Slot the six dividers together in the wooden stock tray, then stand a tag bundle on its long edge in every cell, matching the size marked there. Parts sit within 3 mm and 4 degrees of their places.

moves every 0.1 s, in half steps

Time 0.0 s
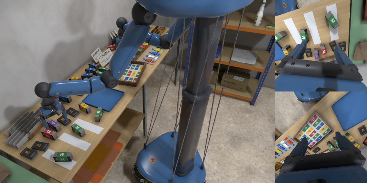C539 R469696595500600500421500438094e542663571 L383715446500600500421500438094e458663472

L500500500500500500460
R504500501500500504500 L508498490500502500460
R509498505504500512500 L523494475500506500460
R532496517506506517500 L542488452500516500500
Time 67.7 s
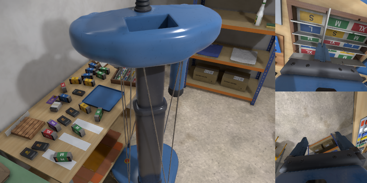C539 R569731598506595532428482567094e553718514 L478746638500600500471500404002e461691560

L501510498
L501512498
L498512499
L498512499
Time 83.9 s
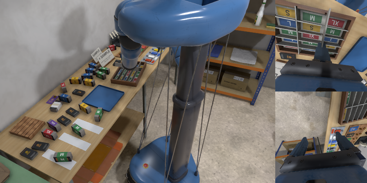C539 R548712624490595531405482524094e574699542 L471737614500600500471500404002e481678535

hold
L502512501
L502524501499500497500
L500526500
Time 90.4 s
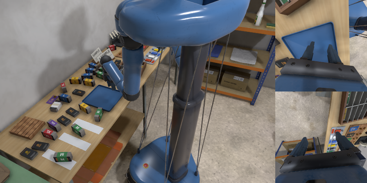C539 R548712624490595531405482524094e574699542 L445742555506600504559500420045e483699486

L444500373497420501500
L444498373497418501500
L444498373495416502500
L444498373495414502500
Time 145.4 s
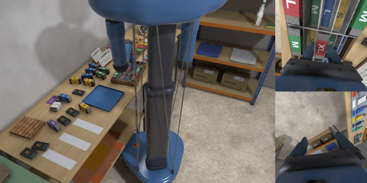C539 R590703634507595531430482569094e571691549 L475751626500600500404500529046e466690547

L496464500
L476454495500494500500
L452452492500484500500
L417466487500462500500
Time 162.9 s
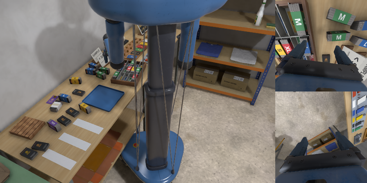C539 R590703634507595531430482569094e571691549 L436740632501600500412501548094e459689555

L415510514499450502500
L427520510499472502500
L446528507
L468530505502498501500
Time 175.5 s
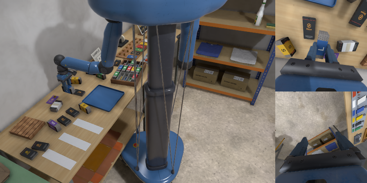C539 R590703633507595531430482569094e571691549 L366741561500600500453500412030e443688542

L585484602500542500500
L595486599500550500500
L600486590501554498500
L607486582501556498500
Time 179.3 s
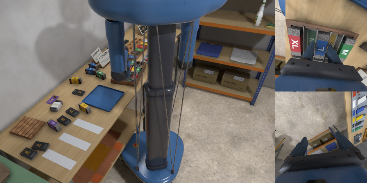C539 R590703634507595531430482569094e571691549 L467751602500600500404500529046e464690523

hold
L500490500
L500472500
L488458504
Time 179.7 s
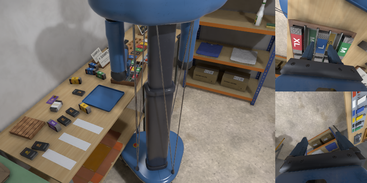C539 R590703634507595531430482569094e571691549 L467747602500600500404500529046e464690523

L467452509500502500500
L438458517500510500540
L406474526500518500540
L384488532499526502540
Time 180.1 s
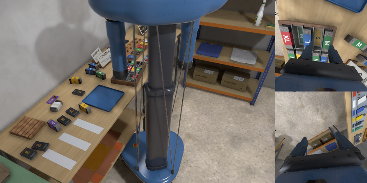C539 R590703633507595531430482569094e571691549 L454739606501600500407500536052e466690528

L375496535499532502540
L377500534499530502528
L387504531499526502500
L404510527499518502500
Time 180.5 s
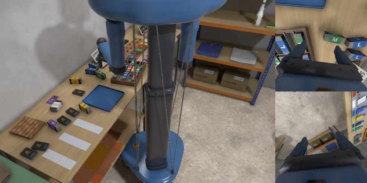C539 R590703634507595531430482569094e571691549 L428739614501600500417501556094e462691542

L420520523501510503500
L442528516
L466532510
L483530504
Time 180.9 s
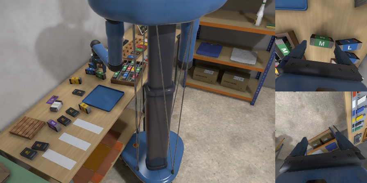C539 R590703634507595531430482569094e571691549 L415746618500600500419500559094e456689549

L496520500
L500510500500500500500
hold
hold
hold
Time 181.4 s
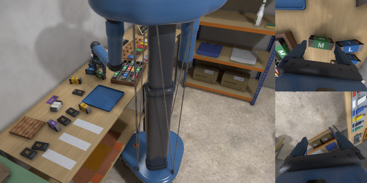C539 R590703634507595531430482569094e571691549 L414748618500600500419500559094e456689550

L502506501
L502514501
L500520500
L500522500
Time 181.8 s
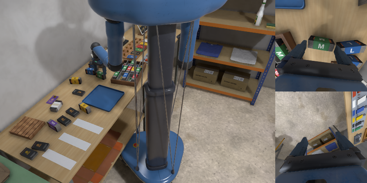C539 R590703634507595531430482569094e571691549 L415751618500600500419500559094e456689550

L500518500
L500512500
hold
hold
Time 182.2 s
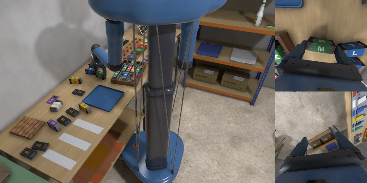C539 R590703634507595531430482569094e571691549 L415754618500600500419500559094e456689550

L500498500500500500487
hold
L500500500
hold
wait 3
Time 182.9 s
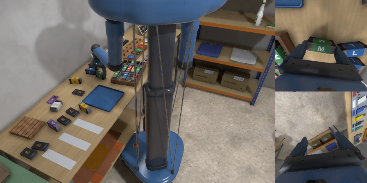C539 R590703634507595531430482569094e571691549 L415754618500600500419500559089e456689550

hold
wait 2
L500480500
L504460500500502500500
L522444493500506500500
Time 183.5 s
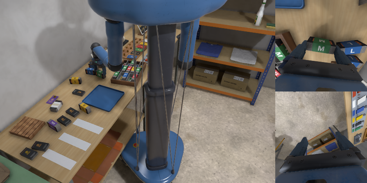C539 R590703634507595531430482569094e571691549 L415750618500600500420500560089e456689550

L546434486500514500500
L577436478500536500500
L601446471500558500500
L609462467500574500500
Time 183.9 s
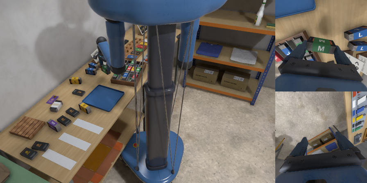C539 R590703634507595531430482569094e571691549 L430736613499600500438499578089e462691541

L607476468498582499500
L606484470499584497500
L606486470499582497500
L604488470501574498500
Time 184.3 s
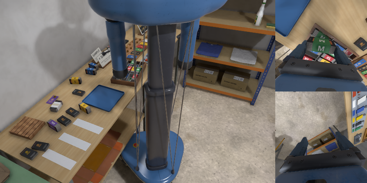C539 R590703634507595531430482569094e571691549 L454732606499600500496500600089e465690529

L600492470501562498500
L589502475500540500500
L573512479498522499500
L550524487
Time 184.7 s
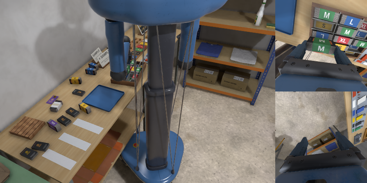C539 R590703633507595531430482569094e571691549 L473732600499600500528500596089e462690523

L529530492
L512524496501500498500
L503514499
L500506500
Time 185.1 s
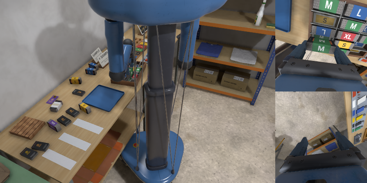C539 R590703634507595531430482569094e571691549 L477737599500600500529500596089e461689522

hold
hold
L500508500
L500520500
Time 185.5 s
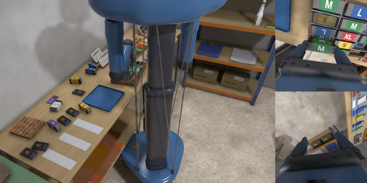C539 R590703634507595531430482569094e571691549 L477738599500600500529500596089e461689521

L500532500
L500540500
L500542500
L500538500
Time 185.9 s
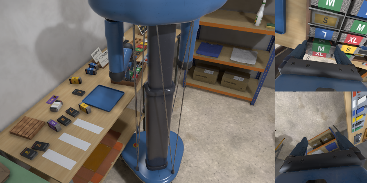C539 R590703634507595531430482569094e571691549 L477747599500600500529500596089e461689521

L500526500
L500516500
L500508500
hold
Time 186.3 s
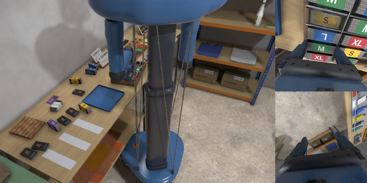C539 R590703634507595531430482569094e571691549 L477751599500600500529500596089e461689521

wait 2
L501500498500500500510
L499500497500500500503
hold
L500492500
L500484500
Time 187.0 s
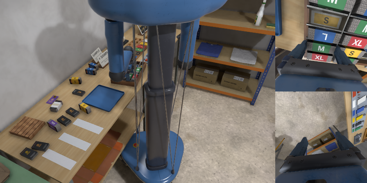C539 R590703634507595531430482569094e571691549 L477750599500600500529500596092e461689521

L500470500
L496458499500498500500
L477452499500490500500
L448456501500478500460
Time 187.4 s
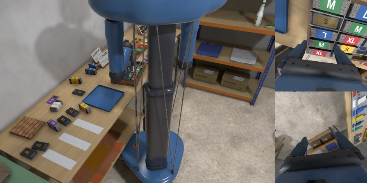C539 R590703634507595531430482569094e571691549 L476743599500600500528500596092e462689520

L420470501500454500460
L401484500500432500460
L397494501500420500500
L403500501499414502468
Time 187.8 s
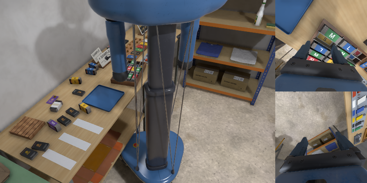C539 R590703634507595531430482569094e571691549 L455737600501600501480500598064e467689521

L411502502499412502500
L416502502499412502500
L420502501499412502500
L422502502499412502500
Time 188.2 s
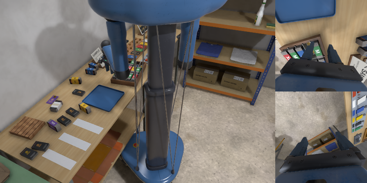C539 R590703634507595531430482569094e571691549 L436738600501600500423500564046e468690528

L425502501499414502500
L426502501499414502500
L426500501500414500500
L426500501500414500500
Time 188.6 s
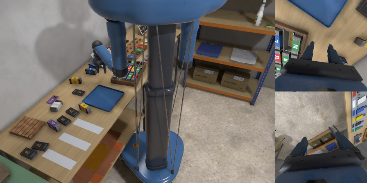C539 R590703634507595531430482569094e571691549 L420738600500600500400500503046e465691536

L427502500499414502500
L425502501499414502500
L420500501500414500500
L418500500500414500500
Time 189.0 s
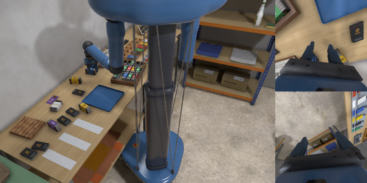C539 R590703634507595531430482569094e571691549 L405739601500600500415500447046e457690544

L412500500500414500500
L408500501499414502500
L403502501499422502500
L401506500500432500500
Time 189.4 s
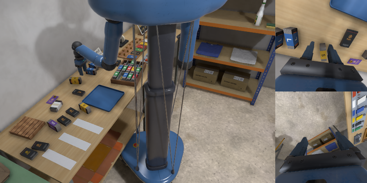C539 R590703634507595531430482569094e571691549 L382739601500600500472500404046e445687552

L412516500500456500500
L429526500501478503500
L455530500
L478530500
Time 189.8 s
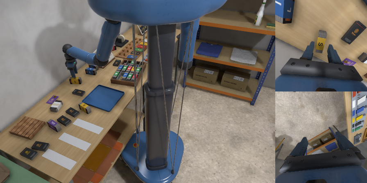C539 R590703634507595531430482569094e571691549 L367743601500600500494500400046e433683557

L493524502
L499514502
L500506500500500500500
hold
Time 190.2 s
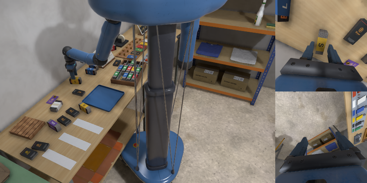C539 R590703634507595531430482569094e571691549 L365748601500600500494500400046e432682558

hold
hold
L503506499
L502514501500502500500
